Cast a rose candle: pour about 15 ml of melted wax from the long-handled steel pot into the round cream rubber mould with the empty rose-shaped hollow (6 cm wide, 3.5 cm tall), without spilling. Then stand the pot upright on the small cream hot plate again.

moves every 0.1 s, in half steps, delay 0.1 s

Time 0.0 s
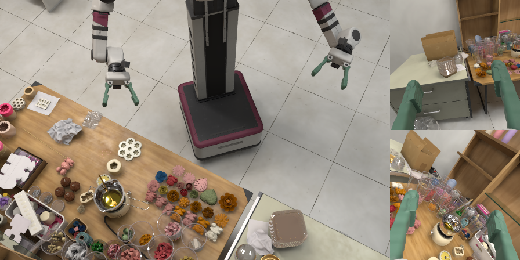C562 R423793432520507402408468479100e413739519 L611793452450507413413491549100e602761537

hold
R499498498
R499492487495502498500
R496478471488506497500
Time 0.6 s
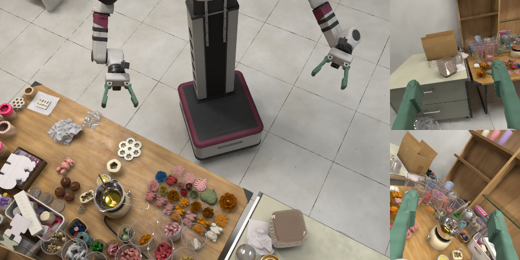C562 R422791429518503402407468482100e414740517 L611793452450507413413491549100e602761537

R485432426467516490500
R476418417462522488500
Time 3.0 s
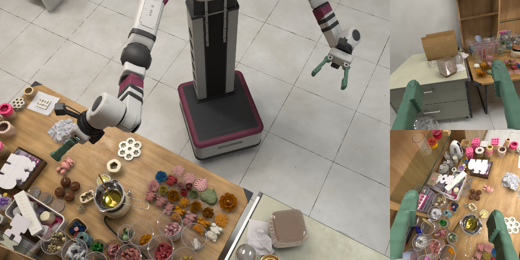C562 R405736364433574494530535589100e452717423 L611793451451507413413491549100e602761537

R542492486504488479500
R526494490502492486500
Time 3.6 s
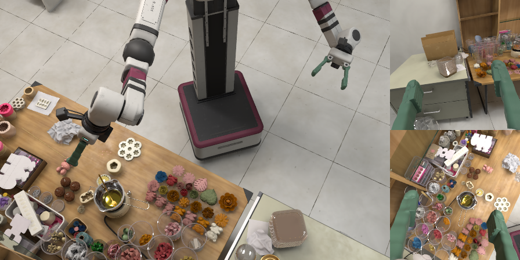C562 R415734361448585491526526593100e455710420 L611793451450507413413491549100e602761537

hold
R500504500 L500504500
R498510501e498512501 L500510500e500510500
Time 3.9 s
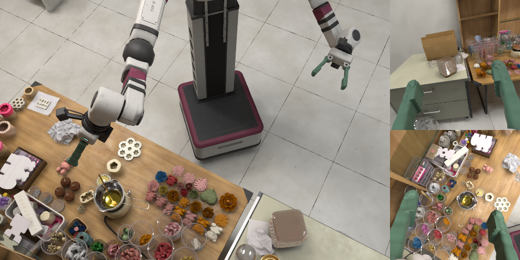C562 R415734360448585491526526593100e455711420 L611794451450507413413491549100e602761537

R498518501e498520501 L500516500e501518502
R500522500e498524501 L500522500e501524502
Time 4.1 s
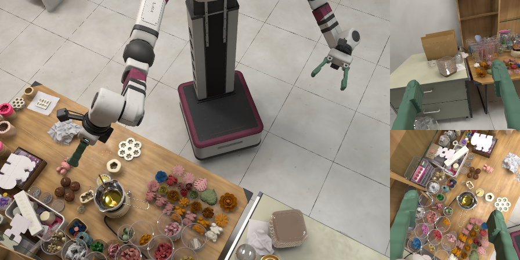C562 R415736361448585491526526593100e455712421 L611795451450507413413491549100e602762536

R500528500e500528500 L500528500e501530502
R500534500e500536500 L500536500e501536502
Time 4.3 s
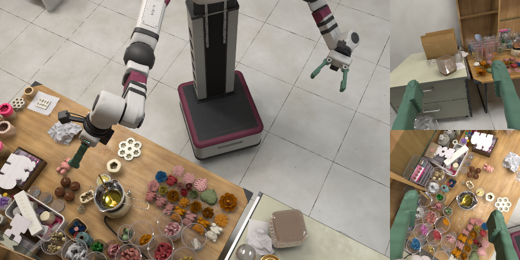C562 R415739361448585491526526593100e455716421 L611799451450507413413491549100e602766537

R500540500e500540500 L500540500e500540500
R500544500e498544501 L500546500e498542496
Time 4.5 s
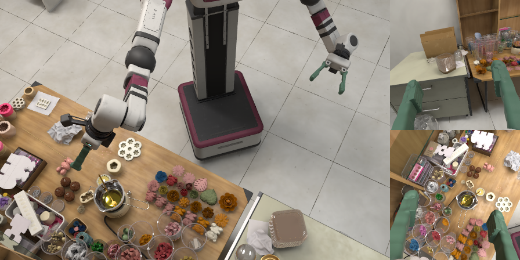C562 R415743361448585491526526593100e455718421 L611802451451507413413491549100e602768537

R500550500e499548503 L500550500e499544492
R500548500e498546501 L500548500e500542496
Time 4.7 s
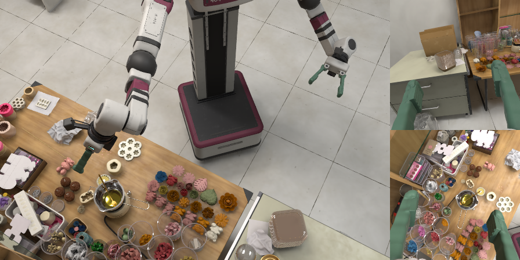C562 R415748361448585491526526593100e455723421 L611808451451507413413491549100e602773536

R500544500e500542500 L500544500e499542498
R500540500e500540500 L500540500e500540500
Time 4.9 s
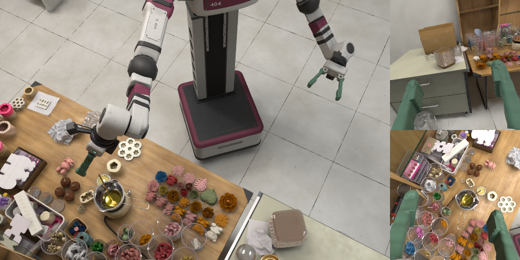C562 R415755361448585491526526593100e454731421 L611814451450507413413491549100e602780535

R500538500e500540500 L500538500e501540502
R500538500e500540500 L501540502e501540502
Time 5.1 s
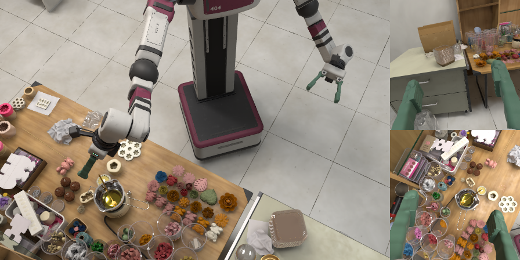C562 R415758361448585491526526593100e455733421 L611817451450507413413491549100e602782535

R500540500e500542500 L501542502e500540500
R500542500e498542501 L500542500e499540498
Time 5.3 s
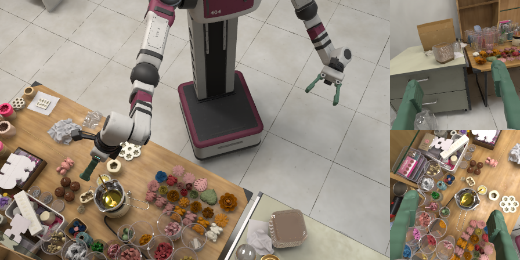C562 R415762361448585491526526593100e455737421 L611822452450507413413491549100e602787536

R500540500e498540501 L500538500e500540500
R500538500e500540500 L500536500e501540502
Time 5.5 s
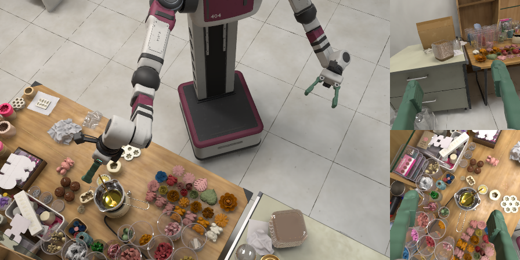C562 R415767361448585491526526593100e455742421 L611827452450507413413491549100e602791535

R501540502e500540500 L500540500e500540500
R501540502e498540501 L500542500e499540498
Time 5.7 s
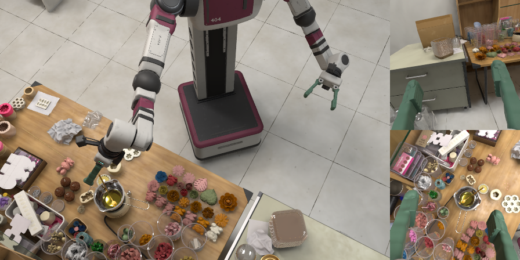C562 R415771361448585491526526593100e455746421 L611831451450507413413491549100e602796536

R500538500e500538500 L500540500e500540500
R500538500e500538500 L500538500e501540502
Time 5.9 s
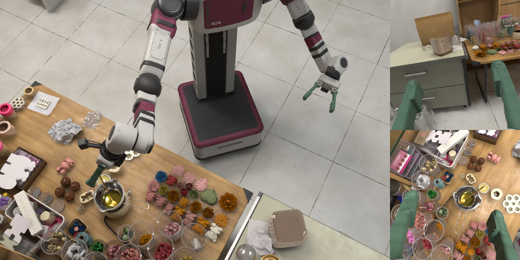C562 R415776361448585491526526593100e454751421 L611835452450507413413491549100e602800535

R500538500e500538500 L500538500e501540502
R500538500e500538500 L500538500e501540502
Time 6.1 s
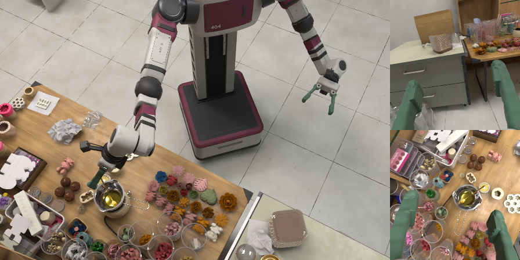C562 R415780361448585491526526593100e455755421 L611840451450507413413491549100e602805535

R500542500e498542501 L500542500e500540500
R500542500e498542501 L500542500e500540500
